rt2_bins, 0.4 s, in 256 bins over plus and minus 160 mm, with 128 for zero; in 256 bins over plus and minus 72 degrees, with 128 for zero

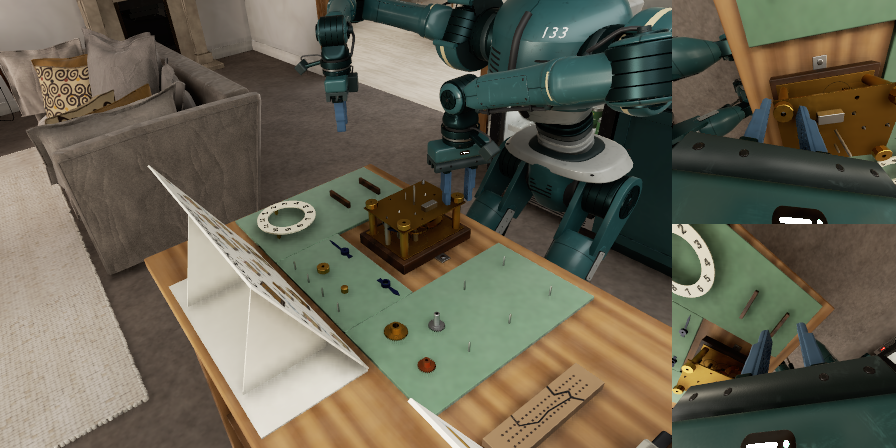R 389 -286 170, -1 0 -100, -64 -77 1, 34. L 348 48 97, 0 0 -100, 92 -38 0, 34. Base. Camera 976 634 621, -42 -72 -56, -82 56 -10

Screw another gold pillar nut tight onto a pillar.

0 128 128 128 128 128 128 175 128 128 128 128 128 212 175 128 128 128
